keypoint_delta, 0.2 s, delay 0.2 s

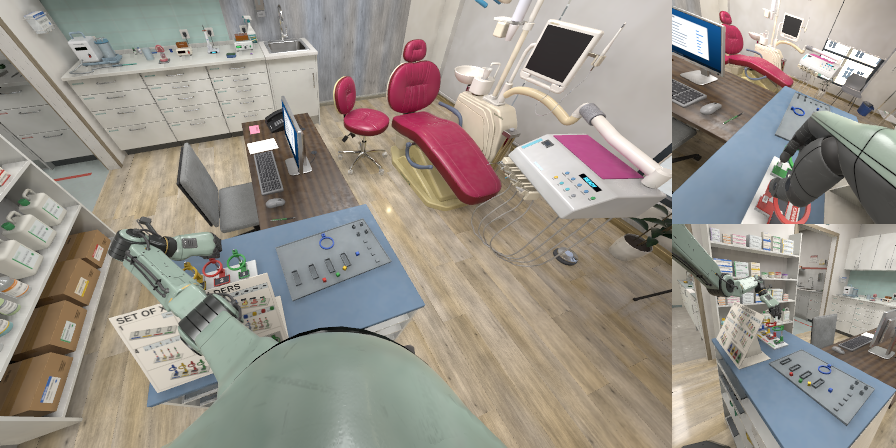R -457 730 479, -12 95 27, 93 1 37, 16, tips 19 31 149, 20 80 150, 8 53 88, -14 48 79. Base. Camera 917, 0 77 64, 100 0 0

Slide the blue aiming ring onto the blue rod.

R551490541508506460487505476t500500500i500500500m500500502r500500501 B500500500
